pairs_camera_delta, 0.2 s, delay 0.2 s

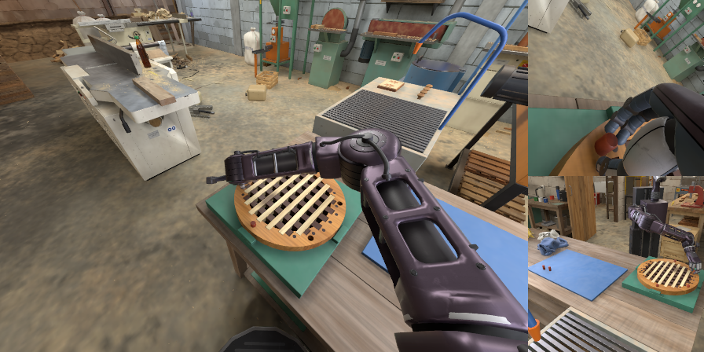R -71 23 633, 1 64 77, -2 -77 64, 21, tips 11 24 103, 20 59 105, 5 56 105, -8 34 50, -18 33 45. Base. Camera 537, 0 -71 -70

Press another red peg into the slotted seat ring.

position x=-1 y=-15 z=-12 grip=+4 thumb thumb_x=+2 thumb_y=-4 thumb_z=+2 index index_x=+0 index_y=-3 index_z=+0 middle middle_x=+1 middle_y=+0 middle_z=+0 ring ring_x=+0 ring_y=+0 ring_z=+3 little little_x=+0 little_y=+0 little_z=+2 | base forward=+0 left=+0 turn_left=+0.0
